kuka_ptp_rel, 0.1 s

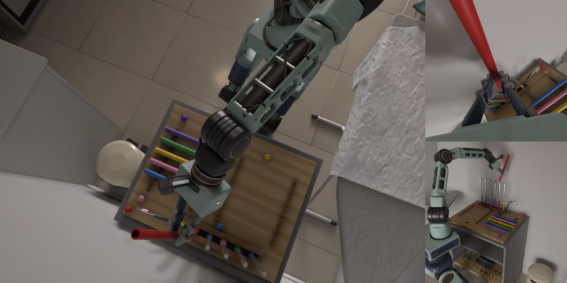R joints -47 31 -53 81 41 37 1, 739 126 426, 72 8 -69, -17 -94 -28, 18. Torso joints 394. Base. Camera 647 159 1100, -17 -14 -97, -60 80 -1

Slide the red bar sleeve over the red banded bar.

PTP_REL {A1 0.10, A2 0.14, A3 0.11, A4 -0.15, A5 0.00, A6 -0.26, A7 -0.32}
GRIP(13.6)
